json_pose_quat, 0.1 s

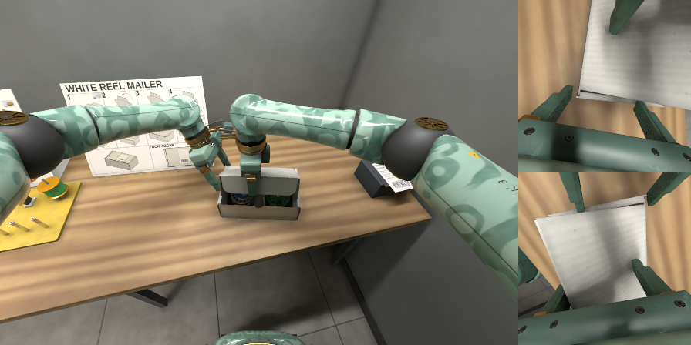R 512 19 114, 1 0 -100, 100 0 1, 84. L 554 113 78, -19 -36 -91, -98 11 16, 97. Base. Head 0 50. Camera 152 0 565, 64 0 -76, 0 -100 0
{"right": {"position": [0.512, 0.019, 0.114], "rotation": [0.004, 0.707, 0.707, 0.003], "gripper": 0.084}, "left": {"position": [0.554, 0.113, 0.078], "rotation": [0.196, 0.663, -0.719, 0.072], "gripper": 0.097}, "base": [0.000, 0.000, 0.000], "head": [0.001, 0.871]}

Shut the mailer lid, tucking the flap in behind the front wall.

{"right": {"position": [0.508, 0.021, 0.101], "rotation": [-0.008, 0.704, 0.710, -0.009], "gripper": 0.082}, "left": {"position": [0.555, 0.113, 0.072], "rotation": [0.188, 0.662, -0.721, 0.075]}, "head": [0.004, 0.870]}
